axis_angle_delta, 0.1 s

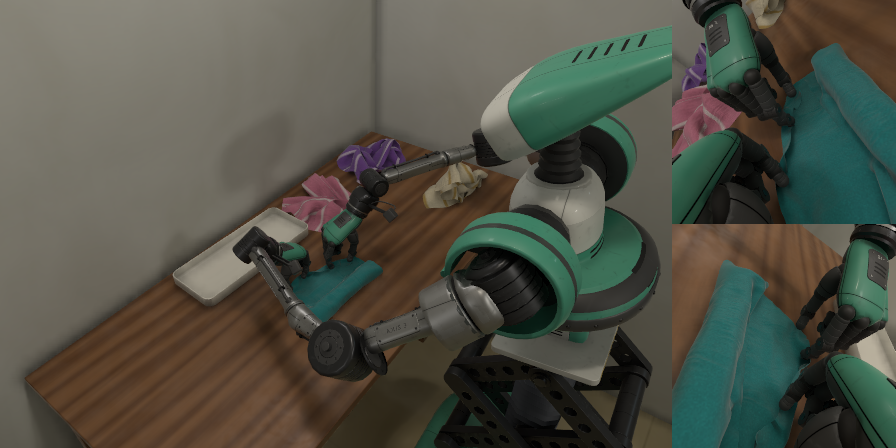R 507 6 797, 1 2 -100, 43 90 2, 23, tips 15 21 124, 15 74 125, 6 44 74, -10 40 66, -21 39 60. L 555 125 802, 2 -4 -100, 4 100 -4, 23, tips 15 -20 124, 15 -73 126, 6 -44 74, -10 -40 66, -22 -39 59. Base. Camera -70 814 1708, 46 -63 -62, -83 -56 -4

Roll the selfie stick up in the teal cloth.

right position: 0.0 0.0 0.0; thumb: 0.0 0.0 0.0; index: 0.0 0.0 0.0; middle: -0.1 0.0 0.0; ring: 0.0 0.0 0.0; little: 0.1 0.1 0.0
left position: 0.0 -0.3 -0.5; gripper: 2.3; thumb: -0.1 -0.1 0.1; index: 0.0 0.0 0.0; middle: 0.0 0.0 0.1; ring: 0.0 0.0 0.0; little: 0.0 0.0 0.0
base: 0.0 0.0 0.0
